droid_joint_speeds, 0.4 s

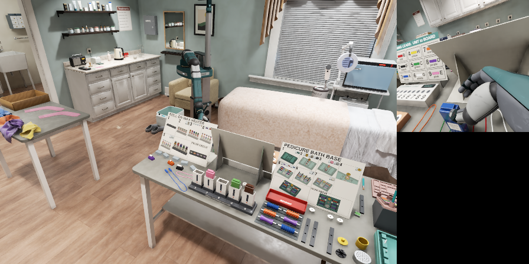R joints -71 86 68 -39 68, 266 710 147, -33 77 -55, 92 39 0, 40, tips 15 20 124, 21 74 125, 4 74 125. Torso joints 904. Base. Camera 1190 2055 958, -47 -75 -46, -85 52 1

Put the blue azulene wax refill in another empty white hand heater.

[-0.05, 0.30, -0.50, 0.22, -0.01, 0.63, 0.000, 0.004, 0.000, 0.000, -0.010, 0.000, 0.000, -0.010, 0.001, 0.000, 0.000, 0.000, 0.000]
